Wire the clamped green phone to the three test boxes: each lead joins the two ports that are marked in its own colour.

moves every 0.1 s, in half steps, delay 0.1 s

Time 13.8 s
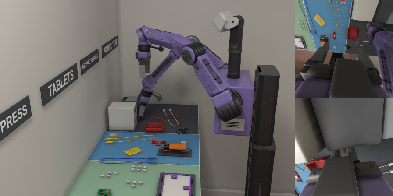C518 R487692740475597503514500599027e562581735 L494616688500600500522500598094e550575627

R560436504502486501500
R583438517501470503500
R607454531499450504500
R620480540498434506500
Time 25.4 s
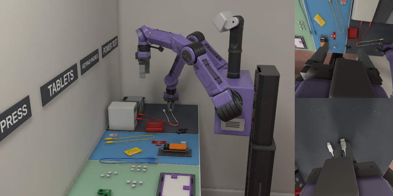C518 R535702783499599514599500510015e567579741 L494616688500600500522500598094e550575627

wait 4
R500470500500498500500
R497442501502492501500
R486414503502472501500
R471404504502450501500
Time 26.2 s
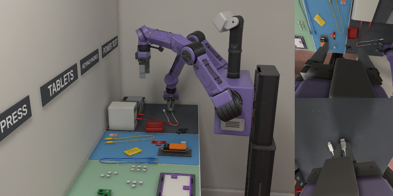C518 R535698784498599514599500512015e571575739 L494616689500600500522500598094e550575627

R449418507501428498500
R434442509501410498500
R425466512503400499500
R419482513502396501500
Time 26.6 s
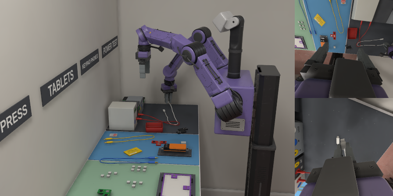C518 R526686784493599513585499552015e577572742 L494616688500600500522500598094e550575627

R419492513501394503500
R417500512501396503500
R415512512501398503500
R412526513501406503500
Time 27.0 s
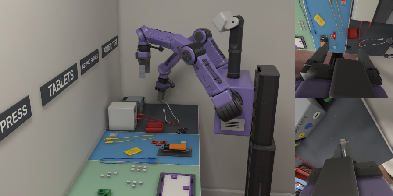C518 R516685786487599508552500585015e579577753 L494616688500600500522500598094e550575627

R416538511501426503500
R423544511501452503500
R431536509501474503500
R440522507
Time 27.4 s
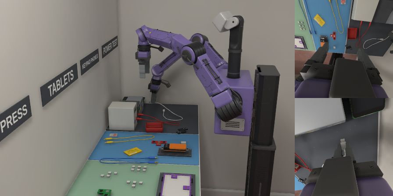C518 R502691788484599502515500599015e574587761 L494616689500600500522500598094e550575627

R456510504
hold
R488500499
hold
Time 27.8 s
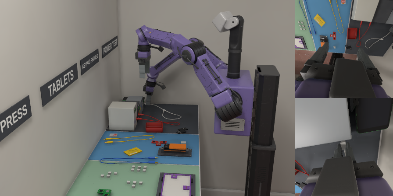C518 R497692788484599502513500599015e570591761 L494616688500600500522500598094e550575627

hold
hold
R492498502
R485498504
R479498505
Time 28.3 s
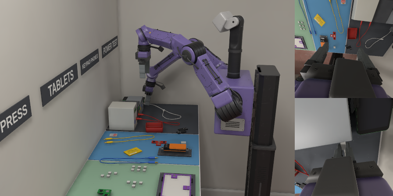C518 R496692788484599502513500599015e569591761 L494616688500600500522500598094e550575627

R478500504
R473498504
R469500506
R465500505
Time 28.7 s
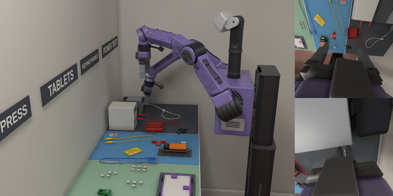C518 R494692789485599502513500599015e567594761 L495616688500600500522500598094e550575627

R467500507 L496502499
hold
R475500505
R488500504
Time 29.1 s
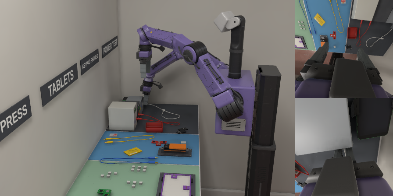C518 R493692789487599501513500599015e566595761 L496615688499600500522500598094e550575627

R499500502
R500500500
R500500500
hold
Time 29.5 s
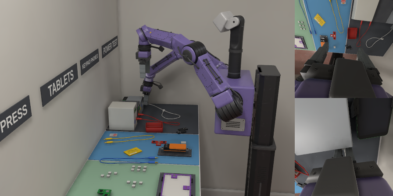C518 R493692789485599502513500599015e567593761 L494616688500600500522500598094e550575627

R498500499
R500500500 L499500502
hold
hold
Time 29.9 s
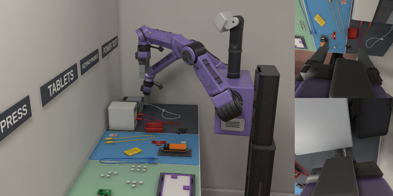C518 R493692789484599502513500599015e568593761 L494616688500600500522500598094e550575627

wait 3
L501500498
R502498501
hold
hold
R503498502500500500517
